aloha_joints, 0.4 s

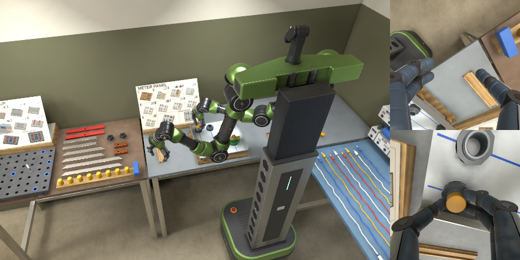R joints -60 37 63 -26 -68 -138, 443 327 96, 0 0 -100, -93 -36 0, 21, tips 0 -20 144, 12 19 146, -12 18 146. L joints 86 8 126 24 -100 153, 152 635 201, 0 0 -100, 67 74 0, 64, tips 0 41 145, 12 -40 146, -12 -40 146. Torso joints 658. Base. Camera -975 705 1423, 71 -18 -68, -26 -97 -2
[1.505, 0.137, 2.206, 0.416, -1.745, 2.670, 0.51, 0.000, 0.041, 0.145, 0.012, -0.040, 0.146, -0.012, -0.040, 0.146, -1.053, 0.639, 1.094, -0.452, -1.192, -2.401, 0.17, 0.000, -0.020, 0.144, 0.012, 0.019, 0.146, -0.012, 0.018, 0.146, 0.658, 0.000, 0.000, 0.000]

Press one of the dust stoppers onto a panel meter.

[1.505, 0.137, 2.206, 0.416, -1.745, 2.670, 0.51, 0.000, 0.041, 0.145, 0.012, -0.040, 0.147, -0.012, -0.040, 0.146, -1.045, 0.628, 1.159, -0.445, -1.238, -2.419, 0.29, 0.000, -0.028, 0.145, 0.012, 0.027, 0.146, -0.012, 0.028, 0.146, 0.658, 0.000, 0.000, 0.000]
